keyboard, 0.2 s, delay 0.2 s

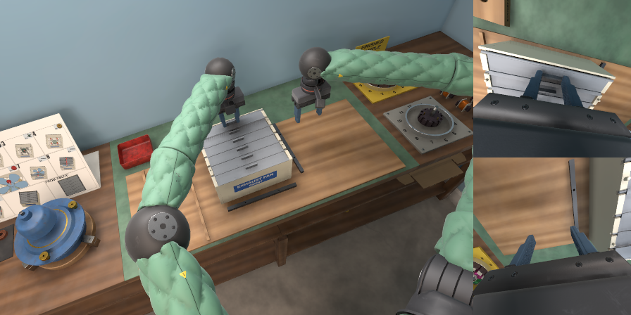R 161 726 677, 0 100 1, -94 1 -34, 70. L -106 730 682, 1 100 1, 94 -2 35, 39. Base. Camera 879, -9 81 58, 99 11 0

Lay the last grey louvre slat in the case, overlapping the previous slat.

L> f3 w1 x9
